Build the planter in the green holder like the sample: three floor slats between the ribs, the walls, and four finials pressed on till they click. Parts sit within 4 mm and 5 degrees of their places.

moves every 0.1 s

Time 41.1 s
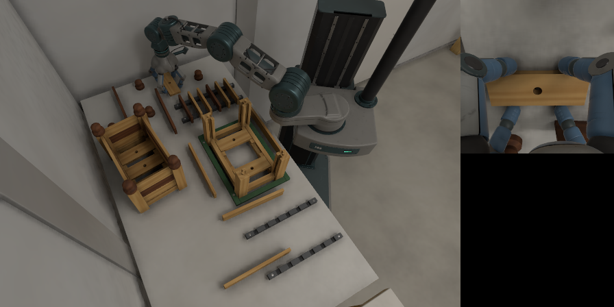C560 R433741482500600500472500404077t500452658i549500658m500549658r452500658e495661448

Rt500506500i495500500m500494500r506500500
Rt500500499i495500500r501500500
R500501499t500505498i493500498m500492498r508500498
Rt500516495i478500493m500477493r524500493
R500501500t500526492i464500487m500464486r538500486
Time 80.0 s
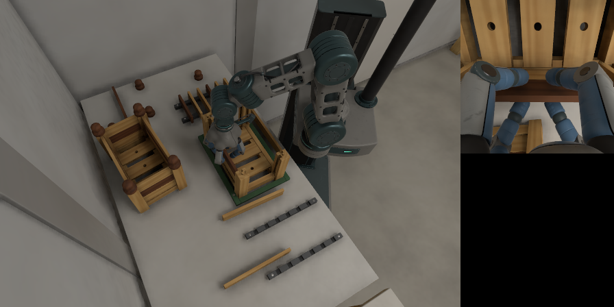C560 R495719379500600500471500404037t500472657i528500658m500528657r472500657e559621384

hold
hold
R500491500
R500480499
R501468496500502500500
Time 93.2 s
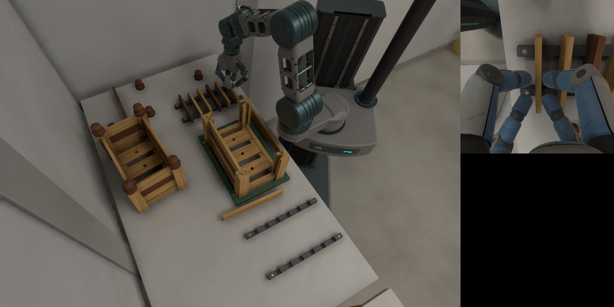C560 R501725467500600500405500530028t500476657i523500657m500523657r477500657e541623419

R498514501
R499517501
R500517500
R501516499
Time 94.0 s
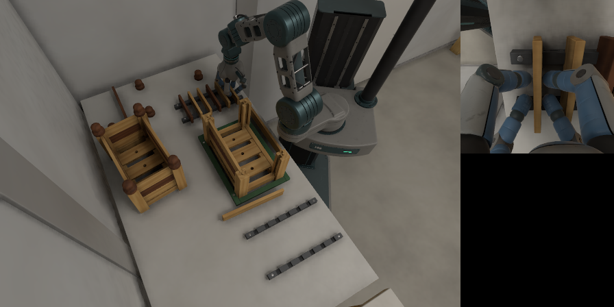C560 R501735467500600500404500530028t500476658i523500657m500523657r477500657e537626424

R500500500t500505500i495500500m500495500r504500500
hold
R500500499t500505500i495500500m500495500r504500500
Rt500505500i495500500m500495500r504500500
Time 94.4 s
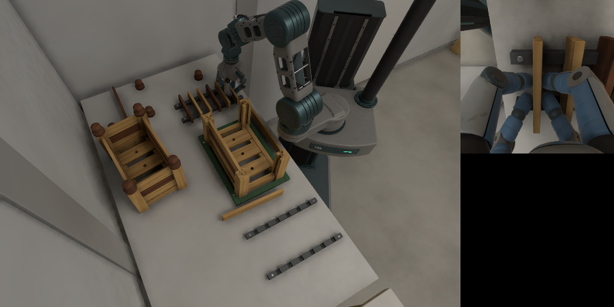C560 R501736467500600500404500530019t500481658i519500658m500519658r480500657e537626423

Rt500501500i500500499m500495500r505500500
Rt500505497i492500496m500492496r507500496
Rt500514491i478500487m500479487r520500488
Rt500523486i466500478m500467477r532500478
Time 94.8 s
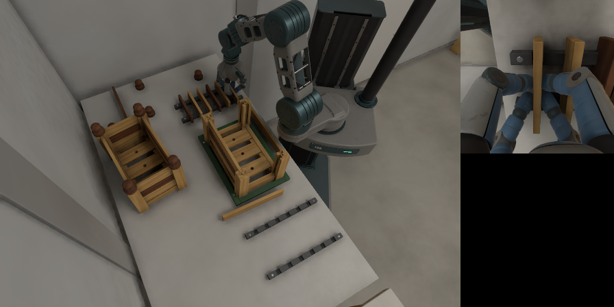C560 R501736467500600500404500530013t500484656i516500656m500516657r483500656e537626423

Rt500523486i465500476m500466475r534500477
Ri467500477r532500478
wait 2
R500490500
R500480500
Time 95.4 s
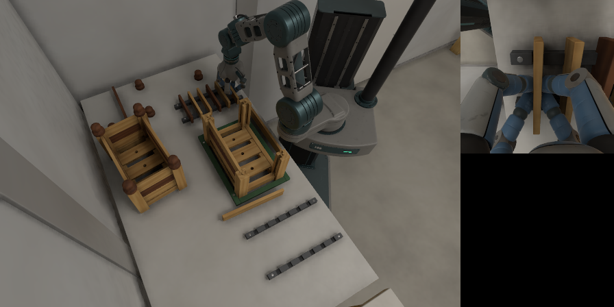C560 R501734467500600500404500530011t500485656i514500656m500515656r485500656e538626423

R500468498500497500500
R499460494500493500500
R498452483500485500500
R498449473500477500500
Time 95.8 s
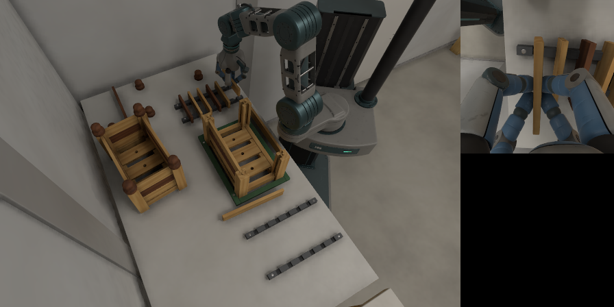C560 R501718464500600500402500519011t500485656i514500656m500515656r485500655e544622414

R497452463500469500500
R496458457500463499500
R496465455500460499500
R496471454499459499500
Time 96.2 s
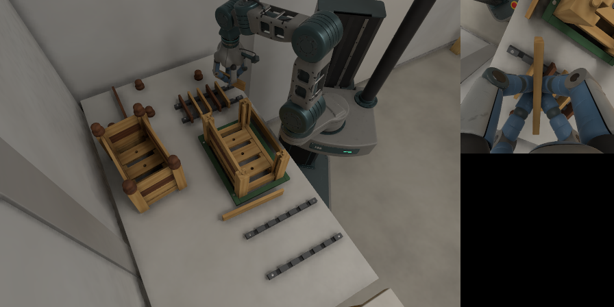C560 R499700447500600501405500469011t500485656i514500656m500515656r486500655e554620401

R496477454499459499500
R496481454499459500500
R496486455499460500500
R497491457500462500500
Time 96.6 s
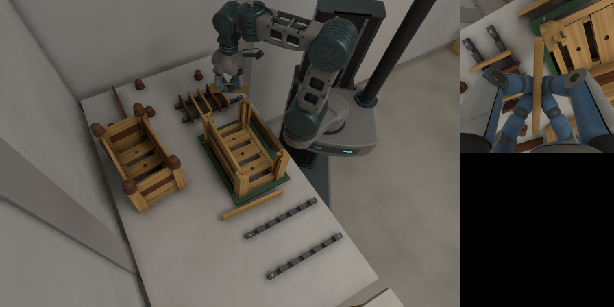C560 R498691427499600501439500421011t500485656i514500655m500515656r486500655e562619394

R497499464500468499500
R498506472499476499500
R498513485499486500500
R499515495
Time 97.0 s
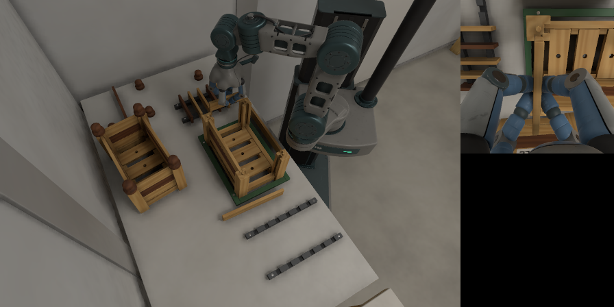C560 R497693415500600501472501404011t500485656i514500655m500515656r486500655e565619392

R500510500
hold
hold
R500500500t500521487r529500479
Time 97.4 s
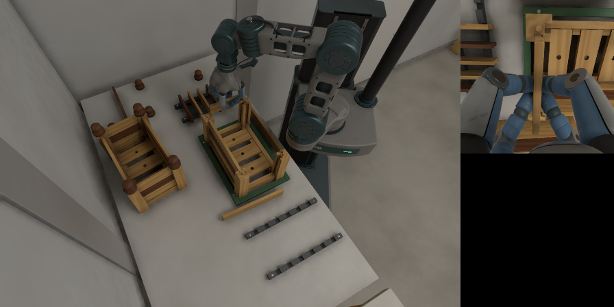C560 R497696415500600500472500404011t500485656i514500655m500515656r486500655e565619392

hold
R500502499
R500506499500499500500
R500509499
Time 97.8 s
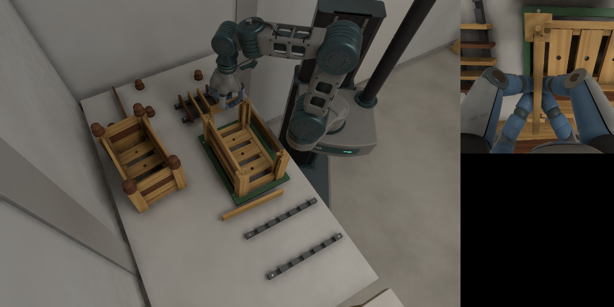C560 R497698415500600500473500404011t500485655i514500655m500515656r486500655e565619392

R500509500
R500506500
R501503500
hold
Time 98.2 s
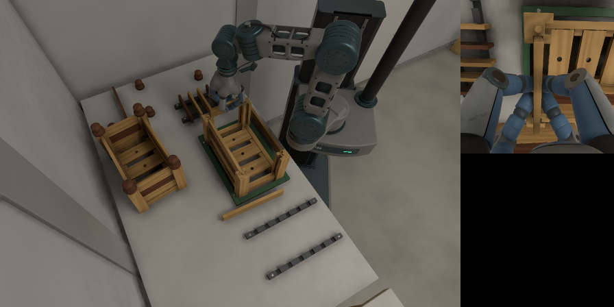C560 R497700415500600500473500404011t500485656i514500656m500515656r485500655e564619392

R500500500
hold
R500501500i469499478r530499479
R500509500m501467475
R500518500
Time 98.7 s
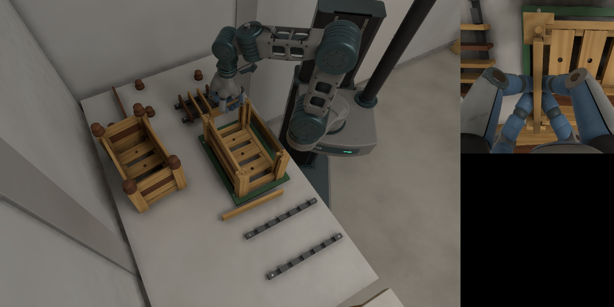C560 R497702415500600500472500404011t500485656i515500656m500515656r485500655e564619392

R500527500500499500500
R500532500
R500534500
R500534500
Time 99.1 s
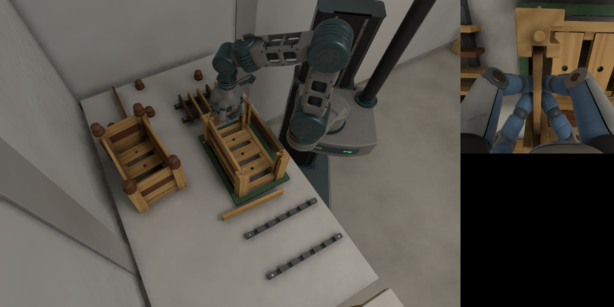C560 R497716415500600500473500404011t500485656i515500656m500515656r484500655e560620393

R500532500
R500530500
R500523500500500500500
R500516500t500516491i475499484m501474483r524499485
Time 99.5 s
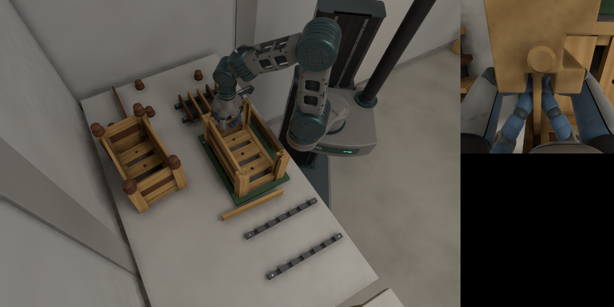C560 R497727415500600500472500404011t500485656i515500656m500515656r484500655e553620396

R500508500t500506497i491500495m500490495r509500495
Rt500499500i501500500m500501500r499500500
Rt500497500i503500500m500503500r497500500
Rt500495500i505500500m500505500r495500500
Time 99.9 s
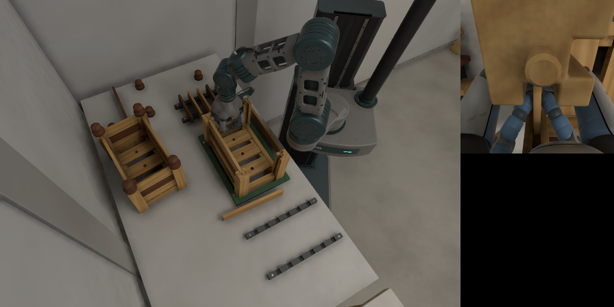C560 R497728415500600500473500404017t500482656i518500657m500518657r482500656e552620396

Rt500491500i509500500m500510500r491500500
Rt500490501i510500500m500511500r490500501
Rt500494501i507500501m500507501r493500501
Rt500498501i503500501m500502501r498500501
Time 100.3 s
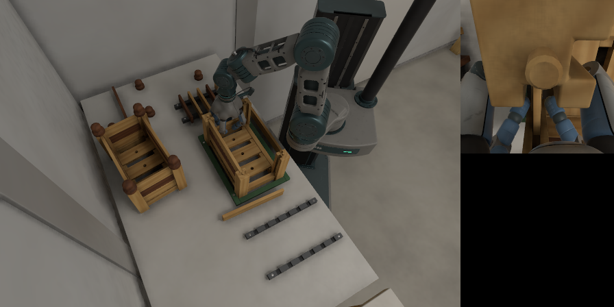C560 R497729415500600500473500404037t500472657i528500657m500528657r472500657e552620396

hold
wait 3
R500491500
R500481500t500504500i496500500m500496500r504500500
R500470500t500506498i491500497m500490497r509500497
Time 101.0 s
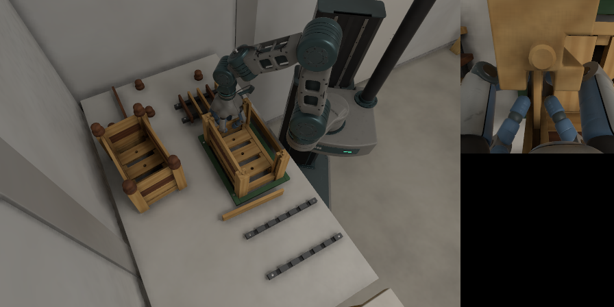C560 R497726415500600500473500404036t500472657i528500657m500527658r473500657e554620395

R500464502500503500500t500503500i496500500m500497500r503500500
R499463511500511500500t500506498i489500496m500489496r510500496
R498467522500521500500t500498501i502500501m500501501r497500501
R496478532500530499500t500505498i493500497m500492497r507500497
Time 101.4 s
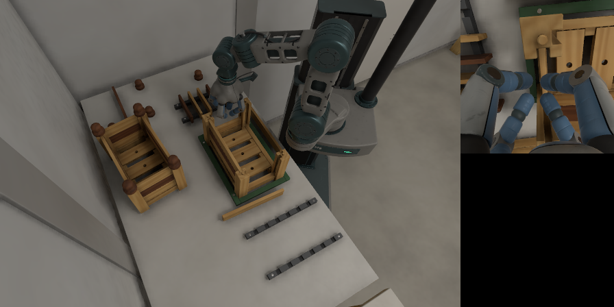C560 R497710420499600501458500409020t500479656i519500655m500518655r481500655e560619394

R496489538500536499500t500498501i505500502m500506502r495500502
R495499541500539500500
R496504540500539500500t500497502r495500503
R496509540500538500500m500503501
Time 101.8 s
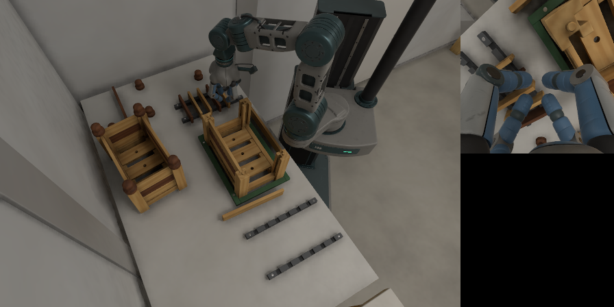C560 R495708436500600500417500445026t500477657i522500657m500523657r477500657e553620400

R496512539500538500500
R496515540500538500500
R496518539500538500500
R496522537501536501500
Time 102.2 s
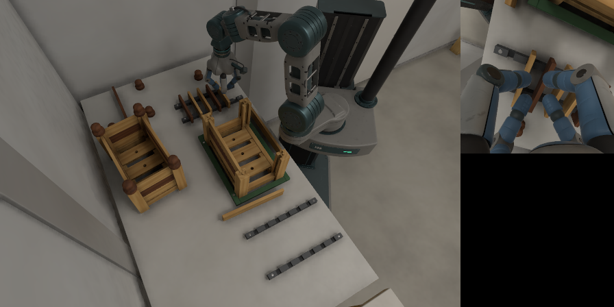C560 R493713451501600500400501491028t500477658i523500657m500523657r476500658e544622410

R497525532501531501500
R498524520501520500500
R499520509500509500500
R500511502
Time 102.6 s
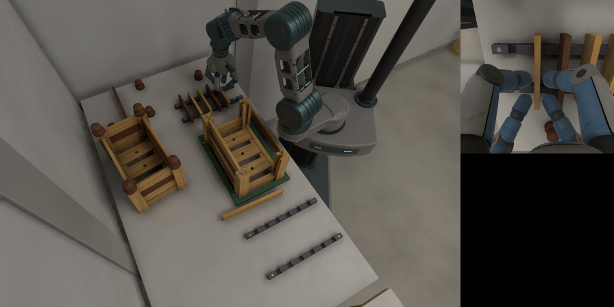C560 R492724462501600500404501529028t500477658i523500657m500523657r476500658e537624419

hold
R500500500501500501500
hold
R500500499500500500500
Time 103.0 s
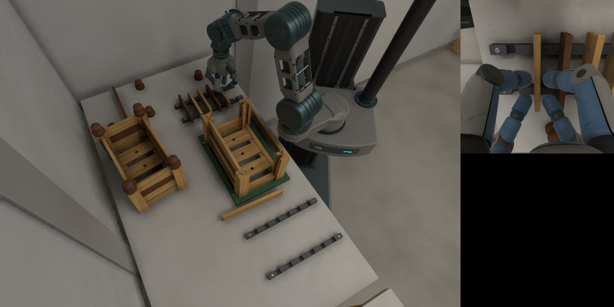C560 R492725462500600500405500530028t500477658i523500657m500523657r476500658e537624419

R500504500
R500510500
R500515500
R500517500
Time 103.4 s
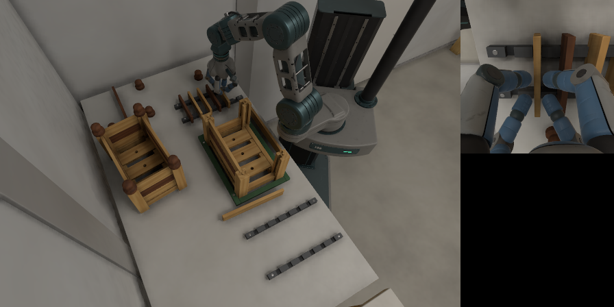C560 R492728462500600500405500530028t500477658i523500657m500523657r476500658e536625420

R500517500
R500516500
R500511500
R500505500
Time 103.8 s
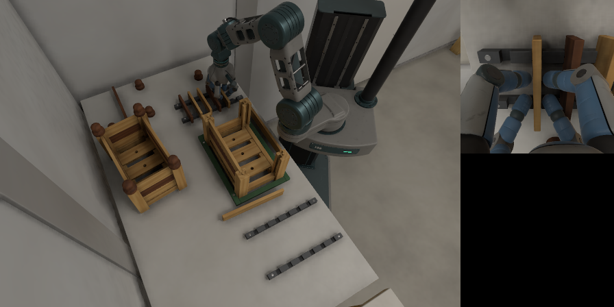C560 R491735462500600500404500530028t500477658i523500657m500523657r476500658e533627422

R501501499
hold
Rt500505500i496500500m500495500r506500500
hold
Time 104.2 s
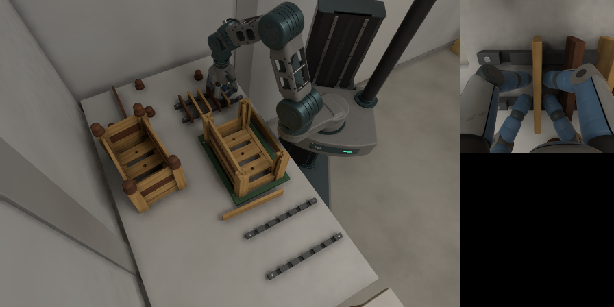C560 R492736462500600500404500530026t500477658i523500657m500523657r477500658e533627422

Rt500506500i496500500r506500500
Rt500506499i496500500m500495500r506500499
Rt500501499i498500500m500500499r501500499
Rt500509495i486500493m500486493r515500492
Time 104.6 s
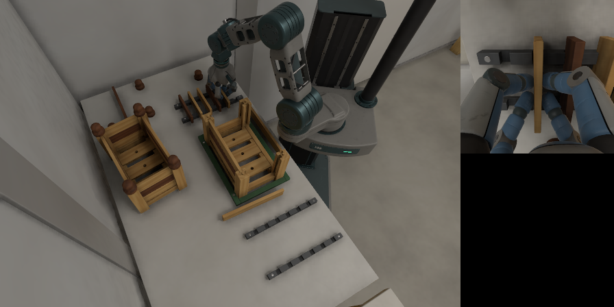C560 R492735462500600500404500530018t500483658i520500658m500519658r482500658e533627422

Rt500517490i473500484m500472483r527500483
Rt500524485i465500475m500464475r536500474
Rr534500476
Rt500521487
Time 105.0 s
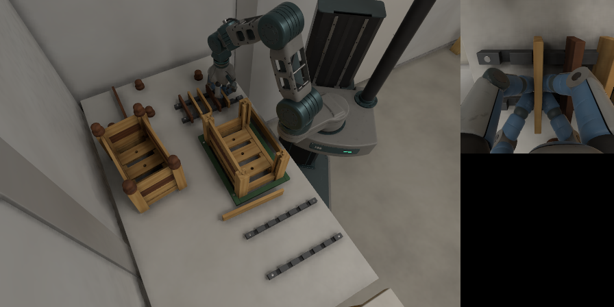C560 R492736462500600500404500530011t500486655i516500656m500516656r486500656e533627422

Ri468500477r532500477
hold
hold
R500491500
R500480500
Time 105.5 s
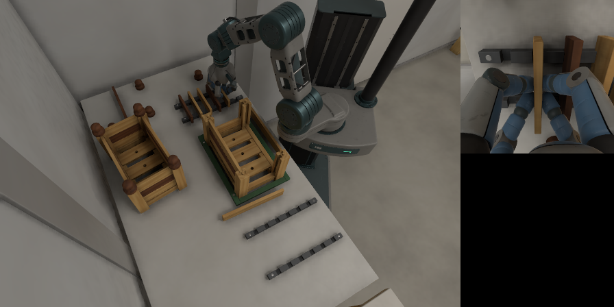C560 R492733462500600500404500530012t500486655i517500656m500517656r486500656e534627422

R500469499
R501461496500498500500
R503452490500495500500
R506446482500492499500
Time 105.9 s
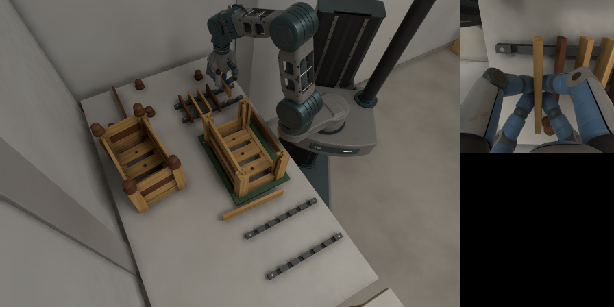C560 R493715459500600501403499525012t500486655i517500656m500517656r486500656e541623415

R509446472500488499500
R511451465499485499500
R514458458499482499500
R515464453499479499500
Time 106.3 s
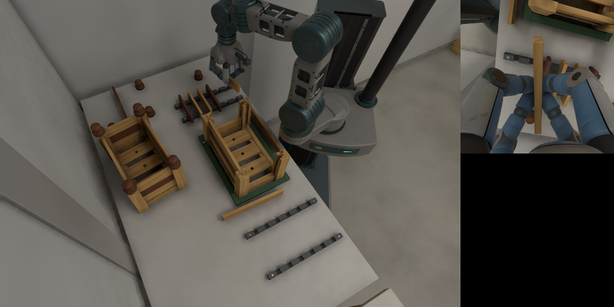C560 R498695444500600501400500502012t500486655i517500656m500517656r486500656e553620402

R517471448500477499500
R518476445500476499500t500520488i467501476r532501477
R518481443499475499500
R518486442499474499500
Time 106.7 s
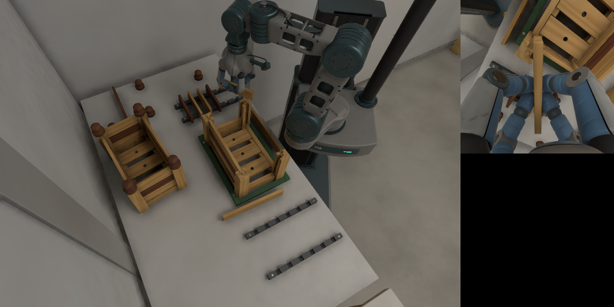C560 R506685421500600501405500467012t500486655i516500656m500517656r486500656e569620390

R519490441499474499500e535502482
R520493440499474499500
R520496441499474500500
R519499442500474500500
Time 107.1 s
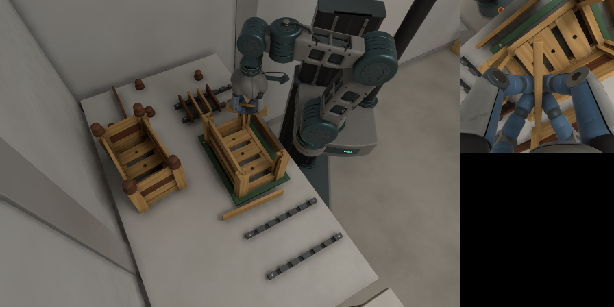C560 R513683399500600501422500438012t500486655i516500656m500517656r486500656e584621385

R518502442500474499500
R519506441500474499500
R518509442499474500500
R518513445499475500500i467501476m501466475r532501477
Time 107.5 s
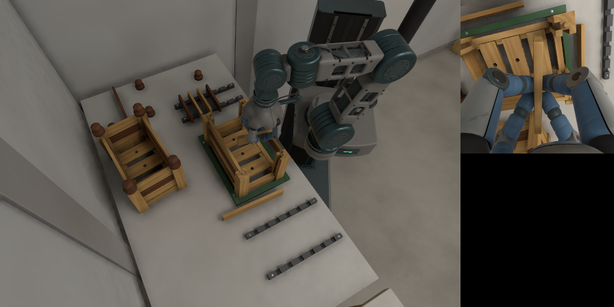C560 R521685374500600501450501413012t500486655i516500656m500517656r486500656e593621387

R515517456499480500500i467501476m501466475r532501477
R510520469499486500500i467501476m501466475r532501478
R504520484499493500500t500519489i467501476m501466475r532501478
R500518495i467501476m501466475r532501477
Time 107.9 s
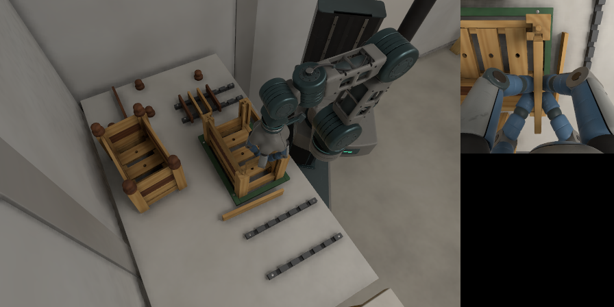C560 R527694360500600501471501404012t500485656i516500656m500516656r485500656e593620387

R499510500i467501476m501466475r532501477
Ri467501476m501466475r532502477
R500500500i467502476m501466475r532502477
Ri467502476m501466475r532502478
Ri467502476m501466475r532502478
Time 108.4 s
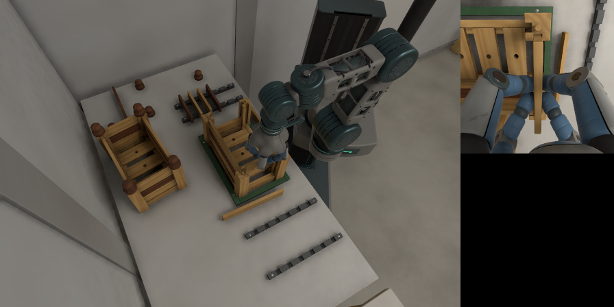C560 R526696360500600501471500404012t500485656i516500656m500516656r485500656e593620387

Ri467502476m501466475r532502478
R500501500i467502475m501465474r532502477
R500504500i467502475m501465475r532502477
R500508500i466502475m501465475r532502477
R500509500i466502475m501465474r532502477
